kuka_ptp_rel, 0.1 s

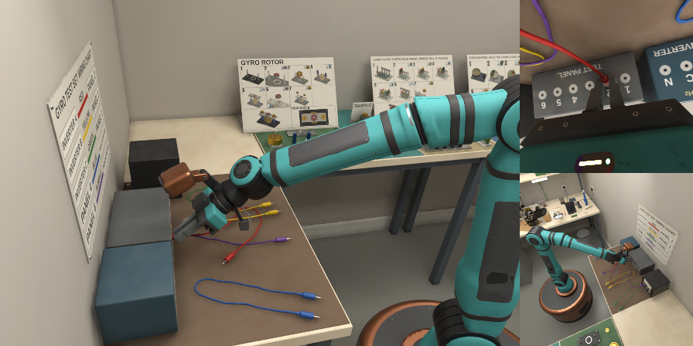R joints 15 2 117 60 24 -75, 786 -108 62, 76 17 -62, -21 98 0, 11. Base. Camera 638 604 663, -4 -86 -51, -100 3 4

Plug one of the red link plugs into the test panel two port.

PTP_REL {A1 0.01, A2 -0.06, A3 0.03, A4 0.00, A5 0.01, A6 0.00}
GRIP(0.0)
